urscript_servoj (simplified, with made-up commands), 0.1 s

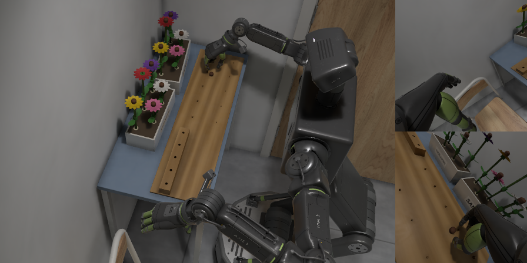R joints 2 53 9 92 72 -70 -36, 440 -450 813, 1 -3 -100, 87 49 -1, 17, tips 15 24 124, 15 69 126, 7 44 75, -10 40 66, -21 39 60. L joints 54 104 -38 116 94 -67 19, 381 447 1072, 0 0 -100, -100 0 0, 96, tips 15 12 123, 21 -106 124, 4 -106 125, -13 -107 122, -28 -104 102. Torso joints 395. Base. Camera 221 992 2254, 11 -60 -80, -97 -25 5
right: servoj([0.0385, 0.9265, 0.1593, 1.6115, 1.2587, -1.2149, -0.6199])
right: rq_move(209)
right: set_thumb([0.015, 0.024, 0.124])
right: set_index([0.015, 0.069, 0.126])
right: set_middle([0.007, 0.044, 0.075])
right: set_ring([-0.010, 0.040, 0.066])
right: set_little([-0.021, 0.039, 0.060])
left: servoj([0.9462, 1.8077, -0.6593, 2.0253, 1.6319, -1.1614, 0.3308])
left: rq_move(0)
left: set_thumb([0.015, 0.012, 0.123])
left: set_index([0.021, -0.106, 0.124])
left: set_middle([0.004, -0.106, 0.125])
left: set_ring([-0.013, -0.107, 0.122])
left: set_little([-0.028, -0.104, 0.102])
set_torso([0.395])
set_base([0.000, 0.000, 0.0000])

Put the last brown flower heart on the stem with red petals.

right: servoj([0.0527, 0.9018, 0.1268, 1.5941, 1.2344, -1.1916, -0.6254])
right: rq_move(208)
right: set_thumb([0.015, 0.024, 0.125])
right: set_index([0.015, 0.070, 0.126])
set_base([0.000, 0.000, 0.0001])
